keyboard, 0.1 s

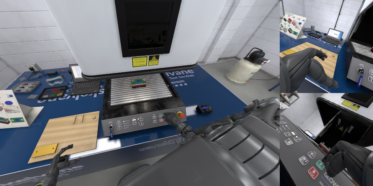R 162 587 315, -42 71 56, -43 -70 57, 0, tips 17 37 67, 15 39 104, 5 37 62, -8 34 56, -19 33 50. L -335 559 100, 51 58 63, 78 0 -63, 74, tips 12 4 104, 20 -83 105, 5 -83 105, -8 -34 55, -18 -32 50. Base. Head -26 47. Camera 722, 0 73 68, 100 0 0

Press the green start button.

R> d1 r8 s8
